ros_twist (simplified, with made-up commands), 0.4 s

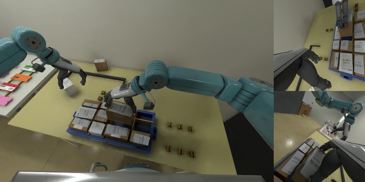R 360 76 195, -11 13 -99, 21 97 10, 96, tips 15 -17 121, 21 107 124, 3 106 125. L 469 309 217, -22 26 -94, -60 72 34, 74, tips 15 -2 125, 21 -91 125, 4 -91 125. Base. Head 1 52. Camera 126 1 610, 62 1 -79, 2 -100 0

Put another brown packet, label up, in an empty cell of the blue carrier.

right_twist: {linear: {x: -0.001, y: 0.007, z: -0.021}, angular: {x: 0.06, y: 0.13, z: 0.07}}
right_gripper: {position: 0.094}
right_thumb: {thumb_x: 0.000, thumb_y: 0.000, thumb_z: 0.000}
right_index: {index_x: 0.000, index_y: 0.000, index_z: 0.000}
right_middle: {middle_x: 0.000, middle_y: 0.000, middle_z: 0.000}
left_twist: {linear: {x: 0.000, y: 0.000, z: 0.000}, angular: {x: 0.00, y: 0.00, z: 0.00}}
left_gripper: {position: 0.074}
left_thumb: {thumb_x: 0.000, thumb_y: 0.000, thumb_z: 0.000}
left_index: {index_x: 0.000, index_y: 0.000, index_z: 0.000}
left_middle: {middle_x: 0.000, middle_y: 0.000, middle_z: 0.000}
cmd_vel: {linear: {x: 0.000, y: 0.000}, angular: {z: 0.000}}
head: {pan: 0.00, tilt: 0.00}
